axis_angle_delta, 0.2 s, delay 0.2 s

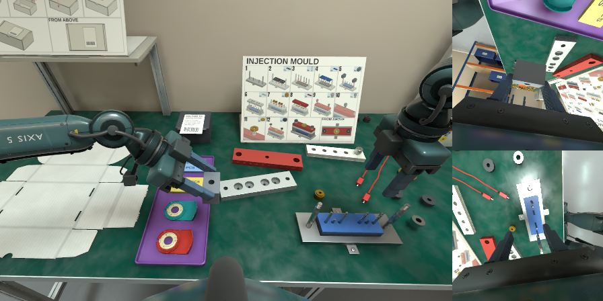R 399 -322 183, -1 0 -100, -100 0 1, 62. L 402 38 166, -1 -73 -68, 100 -2 1, 58. Base. Head 0 43. Camera 112 0 526, 73 0 -68, 0 -100 0

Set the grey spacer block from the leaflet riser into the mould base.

right position: 5.1 -0.1 -0.1
left position: -0.6 -6.7 0.1; rotation: -0.98 -0.18 0.02 0.1; gripper: 4.8
base: 0.0 0.0 0.0
